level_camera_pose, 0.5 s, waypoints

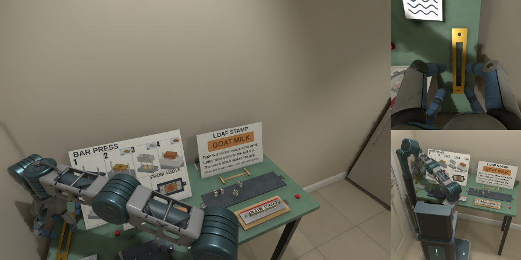R -469 642 393, 1 100 1, -91 0 42, 65, tips 0 -42 158, 42 0 157, 0 42 158, -49 0 158. Base. Camera 1475, 0 53 85, 100 0 0
R383661348501600501409500542065t500500500i500500500m500500500r500500500 B500500500

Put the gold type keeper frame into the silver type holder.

R382660347500600500409500542066i500500501r506500500 B500500501
